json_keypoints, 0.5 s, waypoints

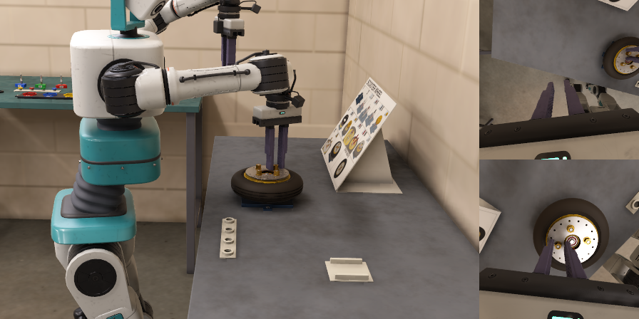R 463 39 944, 0 0 -100, -97 -25 0, 24. L 384 335 1150, 0 0 -100, 20 -98 0, 24. Base. Camera -2 -1583 1486, 21 93 -30, 98 -21 2
{"right": {"points": [463.0, 39.7, 1064.0, 484.4, 44.9, 944.0, 441.6, 33.7, 944.0]}, "left": {"points": [384.3, 334.7, 1270.3, 388.2, 312.9, 1150.3, 379.6, 356.2, 1150.3]}, "base": [0.0, 0.0, 0.000]}

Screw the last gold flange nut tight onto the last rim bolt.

{"right": {"points": [459.4, 21.6, 1105.7, 480.7, 26.9, 985.6, 438.0, 15.4, 985.7]}, "left": {"points": [384.5, 334.6, 1270.4, 388.4, 312.9, 1150.4, 379.8, 356.1, 1150.4]}, "base": [0.1, 0.1, 0.000]}
